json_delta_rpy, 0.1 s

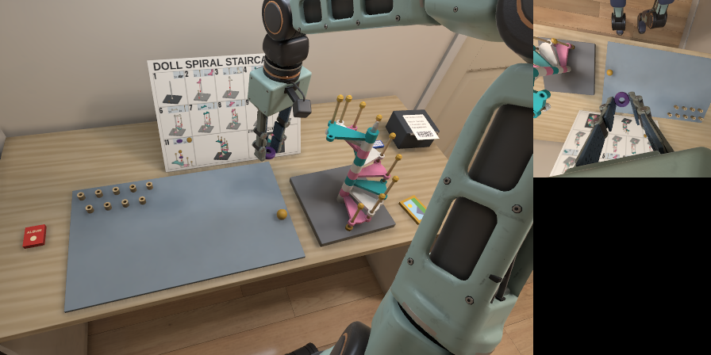R 480 -137 258, 1 1 -100, -21 98 1, 31. Base. Camera 62 152 770, 52 -37 -77, -47 -88 10

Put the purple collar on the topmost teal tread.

{"arm": {"position": {"x": -5.5, "y": -23.4, "z": 17.1}, "rotation": {"roll": -0.4, "pitch": 0.2, "yaw": -0.5}, "grip": 0.19}}
